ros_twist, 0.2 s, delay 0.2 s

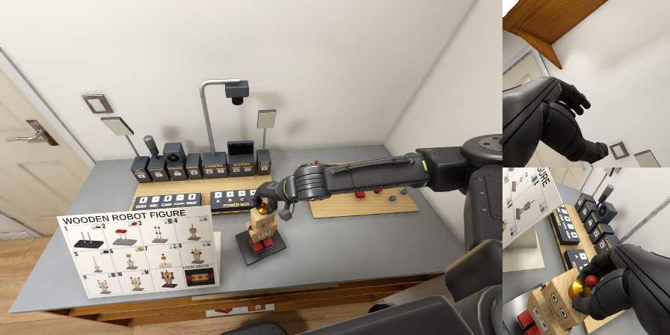R 419 -119 1081, -7 10 -99, 82 57 0, 16, tips 11 26 104, 20 56 105, 5 53 104, -8 34 51, -17 34 46. L 461 362 1430, 78 -19 -59, -62 -13 -77, 50, tips 13 -8 104, 17 -71 106, 3 -70 105, -11 -71 102, -23 -72 92. Base. Head -12 48. Camera 130 -16 1600, 65 -14 -74, -21 -98 0

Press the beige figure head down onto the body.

right_twist: {linear: {x: 0.000, y: 0.000, z: 0.000}, angular: {x: 0.00, y: 0.00, z: -0.43}}
right_gripper: {position: 0.001}
right_thumb: {thumb_x: 0.000, thumb_y: 0.000, thumb_z: 0.000}
right_index: {index_x: 0.000, index_y: 0.000, index_z: 0.000}
right_middle: {middle_x: 0.000, middle_y: 0.000, middle_z: 0.000}
right_ring: {ring_x: 0.000, ring_y: 0.000, ring_z: -0.009}
right_little: {little_x: -0.001, little_y: 0.002, little_z: -0.009}
left_twist: {linear: {x: 0.000, y: 0.000, z: 0.000}, angular: {x: 0.00, y: 0.00, z: 0.00}}
left_gripper: {position: 0.050}
left_thumb: {thumb_x: 0.000, thumb_y: 0.000, thumb_z: 0.000}
left_index: {index_x: 0.000, index_y: 0.000, index_z: 0.000}
left_middle: {middle_x: 0.000, middle_y: 0.000, middle_z: 0.000}
left_ring: {ring_x: 0.000, ring_y: 0.000, ring_z: 0.000}
left_little: {little_x: 0.000, little_y: 0.000, little_z: 0.000}
cmd_vel: {linear: {x: 0.000, y: 0.000}, angular: {z: 0.00}}
head: {pan: 0.00, tilt: 0.00}
